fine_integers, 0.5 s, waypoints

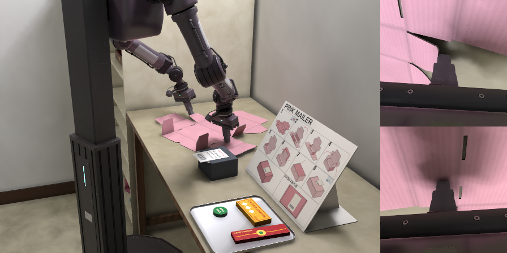R 447 -152 16, 17 0 -99, 1 100 0, 0. L 545 164 26, 20 -28 -94, 4 96 -28, 0. Base. Camera -938 -1311 827, 65 65 -38, 71 -71 0
44740,-15169,1622,103,29696,-37,0,54505,16399,2602,221,29071,-4185,0,0,0,0

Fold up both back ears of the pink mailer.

44527,-14911,1160,-3,29732,80,46,54192,12403,6560,584,29287,-1492,46,-23,-14,-7
